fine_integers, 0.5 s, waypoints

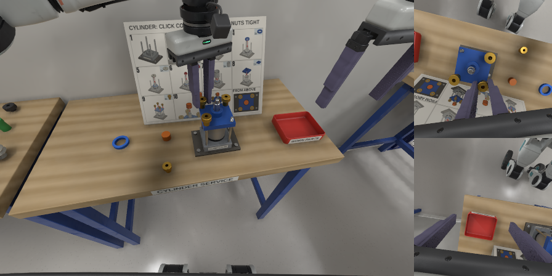R 455 -313 196, 0 0 -100, -21 98 0, 128. L 512 17 141, 0 0 -100, -54 84 0, 24. Base. Head 0 50. Camera 147 1 423, 64 1 -77, 1 -100 0
45487,-31273,19633,3290,-31205,-38,12800,51167,1716,14119,8816,-30124,-34,2393,0,0,0,85,8780

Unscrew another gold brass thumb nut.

45504,-31263,19662,3293,-31206,-37,12800,51172,1705,14116,24254,-19991,-117,0,-6,1,4,79,8778
